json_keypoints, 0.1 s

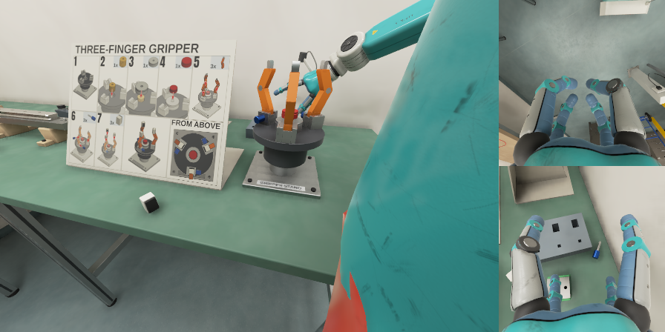R 386 -657 102, 73 10 -68, -38 -77 -52, 126, tips 0 -72 123, 73 0 123, 0 72 124, -69 0 126. L 448 396 241, -1 4 -100, -73 -68 -2, 23, tips 0 18 123, 18 0 123, 0 -18 123, -18 0 123. Base. Head -53 33. Camera 129 -71 237, 50 -67 -54, -80 -60 0
{"right": {"points": [298.7, -669.0, 182.8, 413.8, -601.1, 139.3, 358.6, -713.3, 63.7], "thumb": [0.0, -72.1, 123.0], "index": [73.4, 0.0, 123.2], "middle": [0.0, 72.3, 124.0], "ring": [-68.7, 0.0, 126.1]}, "left": {"points": [449.3, 390.8, 361.3, 432.8, 381.3, 240.9, 463.8, 410.4, 241.9], "thumb": [0.0, 17.8, 122.9], "index": [17.9, 0.0, 122.9], "middle": [0.0, -18.3, 123.1], "ring": [-18.0, 0.0, 123.3]}, "base": [0.0, 0.0, 0.000], "head": [-0.928, 0.576]}

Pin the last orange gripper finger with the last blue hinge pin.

{"right": {"points": [298.7, -669.0, 182.7, 411.3, -606.3, 135.8, 361.2, -708.2, 67.1], "thumb": [0.0, -58.1, 123.0], "index": [60.4, 0.0, 123.2], "middle": [0.0, 60.3, 123.0], "ring": [-60.7, 0.0, 123.1]}, "left": {"points": [449.2, 390.8, 361.3, 432.4, 381.0, 241.0, 464.0, 410.6, 241.9], "thumb": [0.0, 18.3, 122.9], "index": [18.5, 0.0, 122.9], "middle": [0.0, -18.4, 123.1], "ring": [-18.1, 0.0, 123.3]}, "head": [-0.927, 0.576]}
